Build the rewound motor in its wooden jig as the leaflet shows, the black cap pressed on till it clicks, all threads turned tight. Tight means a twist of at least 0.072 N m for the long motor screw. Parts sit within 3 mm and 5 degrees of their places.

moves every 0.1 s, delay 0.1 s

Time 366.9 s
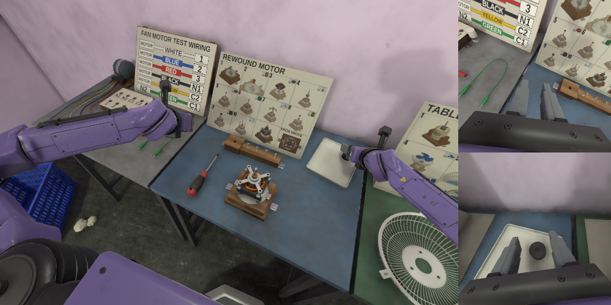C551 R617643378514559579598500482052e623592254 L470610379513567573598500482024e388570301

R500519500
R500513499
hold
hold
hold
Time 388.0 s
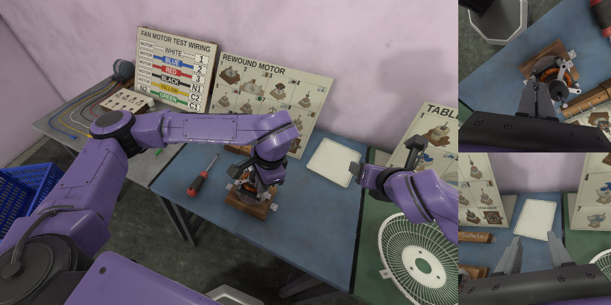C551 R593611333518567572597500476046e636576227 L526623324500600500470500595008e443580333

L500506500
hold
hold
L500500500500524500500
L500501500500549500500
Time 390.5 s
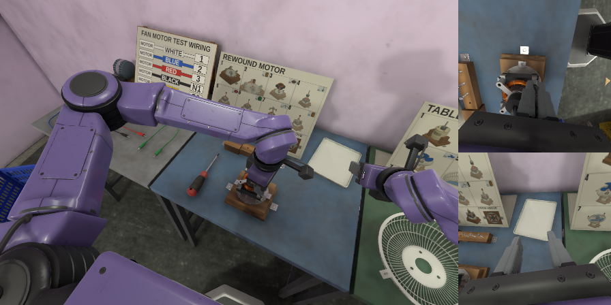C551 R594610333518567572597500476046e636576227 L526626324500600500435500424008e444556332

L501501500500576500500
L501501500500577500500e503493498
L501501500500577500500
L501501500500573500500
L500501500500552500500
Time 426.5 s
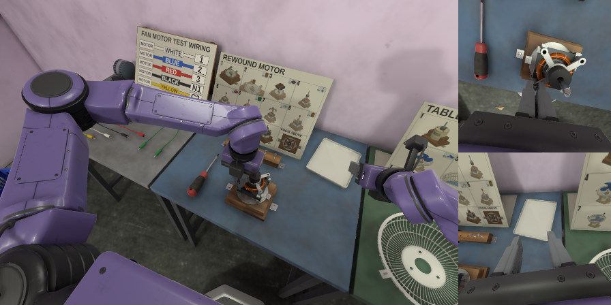C551 R593611333518567572597500476046e636576227 L512626331499600500586500449008e430555330

L501500501500577499500
L501500500500577499500
L501501500500577500500
L501501500500577500500
L501501500500577500500
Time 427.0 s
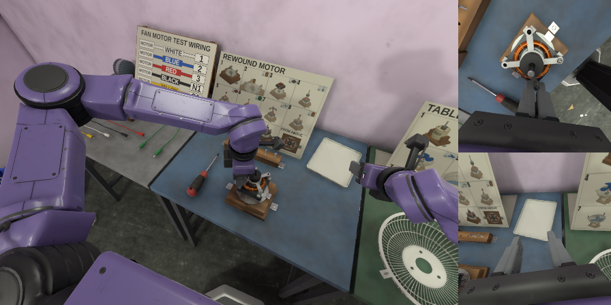C551 R593610333518567572597500476046e636576227 L512625331500600500493500400008e431551329

L501501500500577499500
L501501500500577499500
L501501500500577500500
L501501500500577500500
L501501500500577500500e501497499
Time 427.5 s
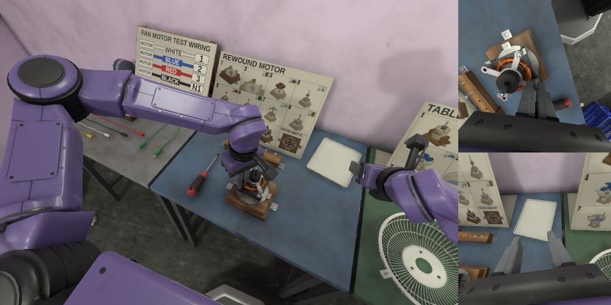C551 R593610333518567572597500476046e636576227 L512625332500600500408500462008e432548328

L500501500500577500500
L500501500500573500500
L500501500500552500500
L500501500500529500510
L500501500500510500509
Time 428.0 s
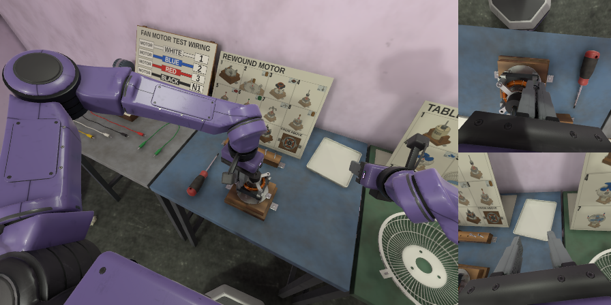C551 R593610333518567572597500476046e636576227 L512625332500600500420500560008e432546327

hold
hold
hold
hold
L500499500500476500500
L500499500500451500500
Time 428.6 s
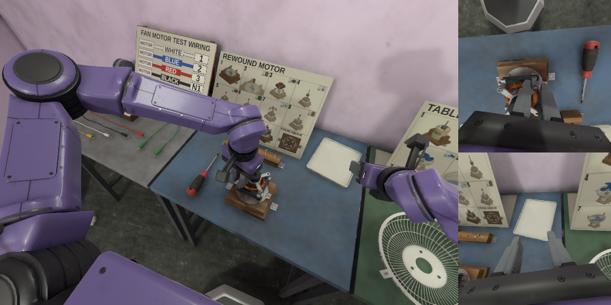C551 R593610333518567572597500476046e636576227 L512625331500600500426500567017e432545327

L500500500500431500500
L500500500500424500500
L500500500500423500500
L500500500500423500500e497509503
L500500500500423500500
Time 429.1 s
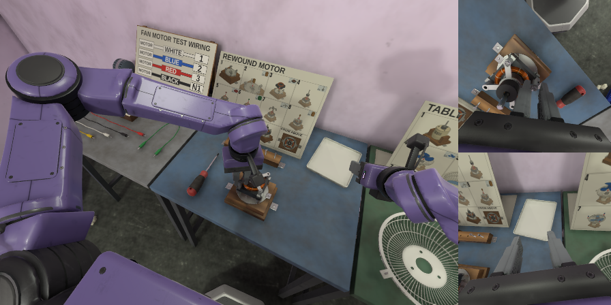C551 R593610333518567572597500476046e636576227 L512625331500600500403500477017e432547328

L500500500500423500500
L500500500500423500500
L500500500500423500500
L500499500500423500500
L500499500500423500500
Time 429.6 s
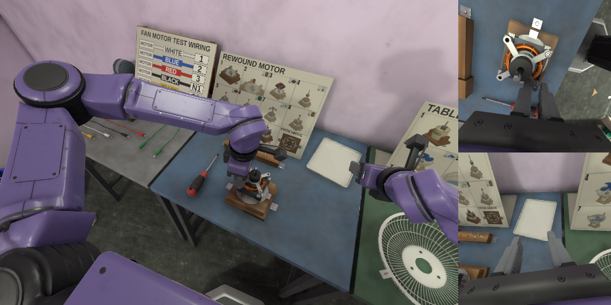C551 R593610333518567572597500476046e636576227 L512626331500600500477500403017e431551329

L500500500500423500500
L500500500501423500500
L500500500500423500500
L500500499500423500500e497511502
L500500500500423500500
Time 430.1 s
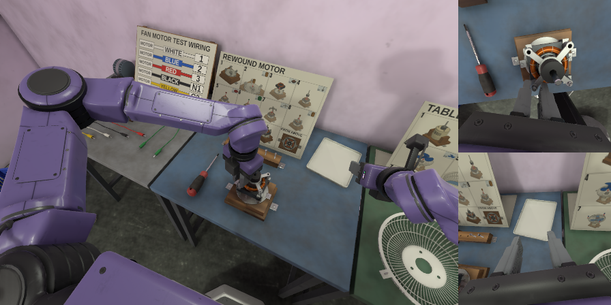C551 R593610333518567572597500476046e636576227 L512625331500600500577500436017e430553329

L500500500500423500500
L500500500500423501500
L500500499500423501500
L500500500500423501500
L500500500500423500500
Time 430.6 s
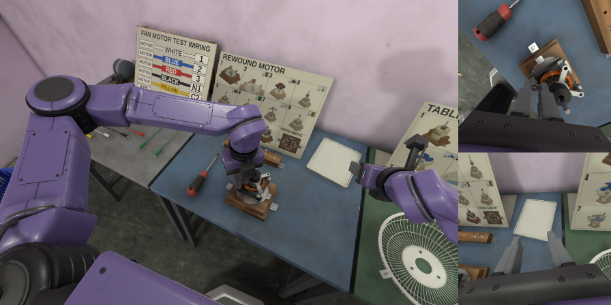C551 R593610333518567572597500476046e636576227 L512625331500600500592500540017e429558330

L499500500500423500500
L499500500500423500500e497513501
L499500500500423500500
L500500500500427500483
L500499500500448500500
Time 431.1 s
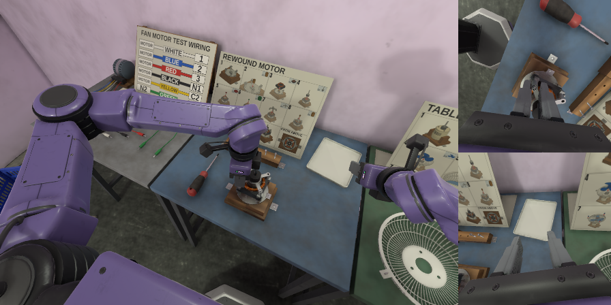C551 R593610333518567572597500476046e636576227 L512625332500600500505500600017e429562331

L500500500500472500500
L500500500500490500500
L500500500500502500500
L500500500500524500500
L500500500500549500500
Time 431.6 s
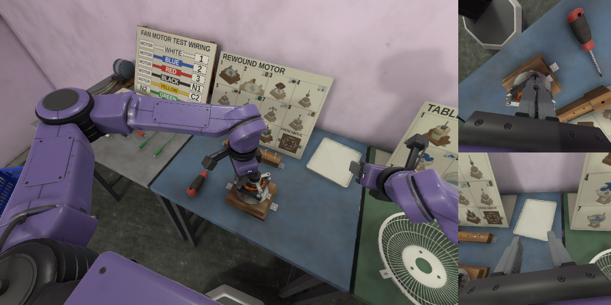C551 R593610333518567572597500476046e636576227 L512625331500600500472500596008e428564331

L500500500500567500500
L500500500500575500500
L500500500500576500500
L500500500500577500500
L500500500500577500500e502492499
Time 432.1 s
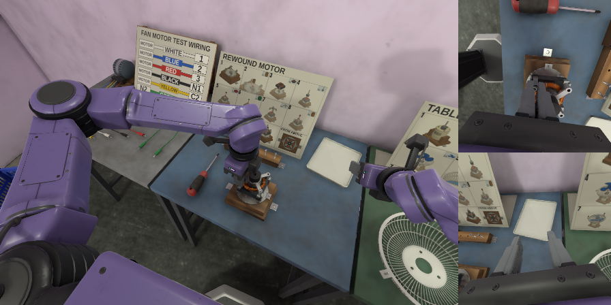C551 R593610333518567572597500476046e636576227 L512625331500600500562500578008e429560330

L500500500500577500500
L500500500500577499500
L500500500500577499500
L500500500500577499500
L500500500500577500500
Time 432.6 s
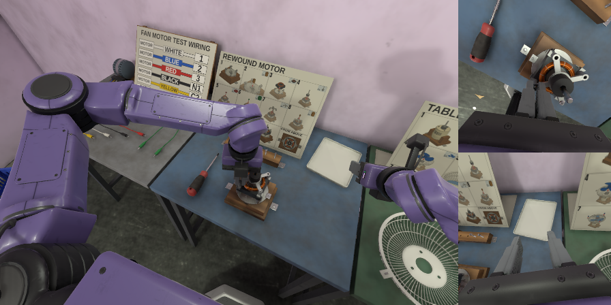C551 R593610333518567572597500476046e636576227 L512625331500600500598500479008e429556330

L500500500500577500500
L500500500500577500500
L500500500500577499500
L500500500500577499500
L500500500500577499500
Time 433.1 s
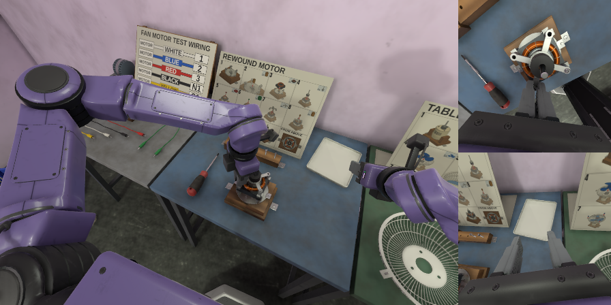C551 R593610333518567572597500476046e636576227 L512625331500600500525500403008e430552329

L500500500500577500500
L500500500500577500500
L500500500500577500500
L500500500500577500500
L500500500500577500500e501496499
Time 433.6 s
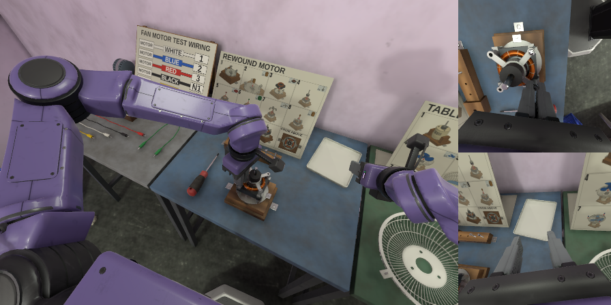C551 R593610333518567572597500476046e636576227 L512625331500600500425500434008e431548328

L500500500500577500500
L500500500500577500500
L500500500500577500500
L500500500500573500500
L500500500500552500500
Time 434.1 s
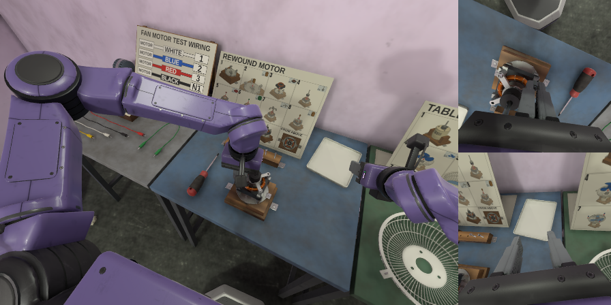C551 R593610333518567572597500476046e636576227 L512625331500600500407500537008e432546328

L500500500500529500510
L500500500500510500509
hold
L500500500
hold
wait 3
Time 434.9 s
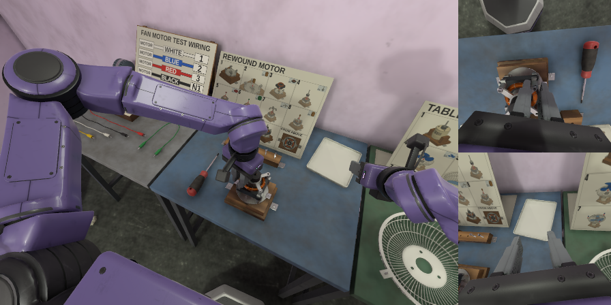C551 R593610333518567572597500476046e636576227 L512625331500600500426500567017e432545327

L500500500500475500500
L500500500500451500500
L500500500500431500500
L500500500500425500500
L500500500500423500500
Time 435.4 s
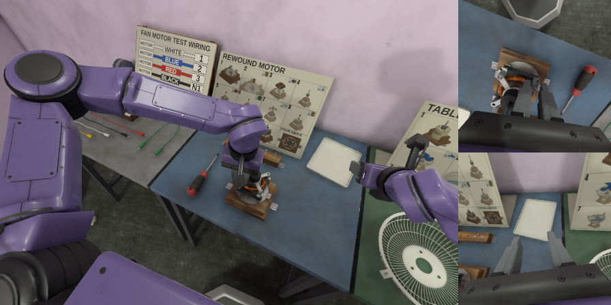C551 R593610333518567572597500476046e636576227 L512625331500600500402500521017e432546327

L500500500500423500500e497509503
L500500500500423500500
L500500500500423500500
L500500500501423500500
L500500500500423500500
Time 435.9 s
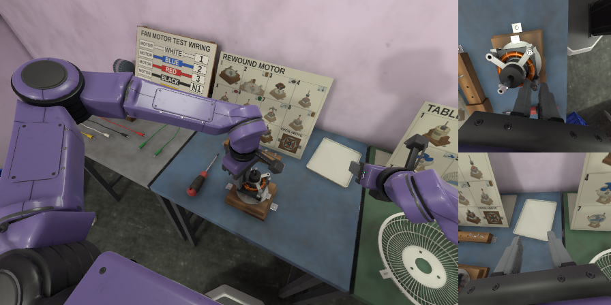C551 R593610333518567572597500476046e636576227 L512626331500600500438500422017e431549328

L500500500500423500500
L500500500500423500500
L500500500500423500500
L500500500500423500500e498511502
L500500500500423500500
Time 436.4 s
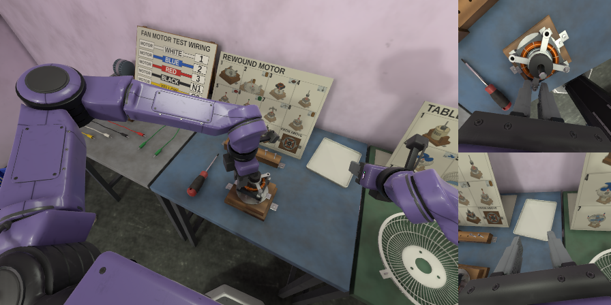C551 R593610333518567572597500476046e636576227 L512626331500600500542500409017e430552329

L500500500500423501500
L500500500500423501500
L500500500500423501500
L500500500500423500500
L500500500500423500500
